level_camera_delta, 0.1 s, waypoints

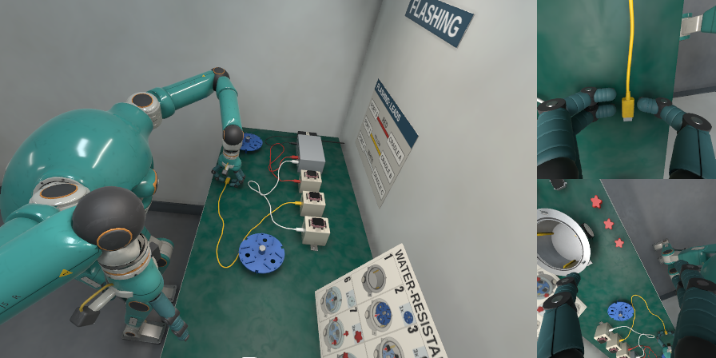R -155 492 207, -1 100 0, -89 0 46, 126, tips 0 -75 146, 12 74 147, -12 74 147. L -90 768 839, -8 100 2, -97 -9 21, 25, tips 0 22 129, 12 -20 130, -12 -20 130. Base. Camera 769, 7 65 75, 99 -10 0

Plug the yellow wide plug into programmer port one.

R500500500500502500500i500500500 L500500500499500501489t500495500i500506500m500506500 B500500500
